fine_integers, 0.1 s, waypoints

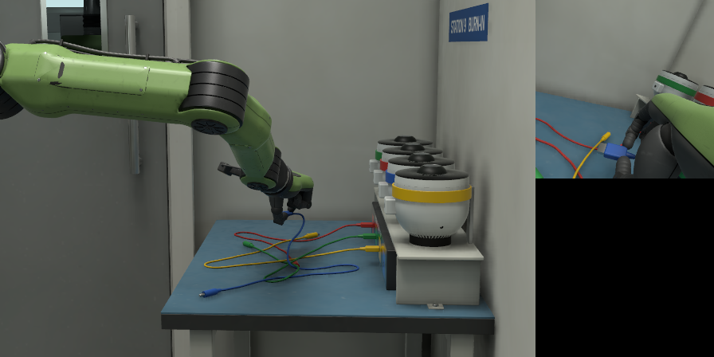R 521 -537 71, 46 5 -89, 83 -39 40, 4, tips 18 33 106, 19 59 109, 6 45 63, -10 43 56. Base. Camera -1082 -840 406, 97 21 -16, 21 -98 -1
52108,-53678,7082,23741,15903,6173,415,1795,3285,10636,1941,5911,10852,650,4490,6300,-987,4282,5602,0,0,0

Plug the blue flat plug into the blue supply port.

51320,-57029,7394,25420,10647,6748,0,1895,4135,10187,2042,4960,10302,651,4498,6301,-983,4202,5573,-6,0,5
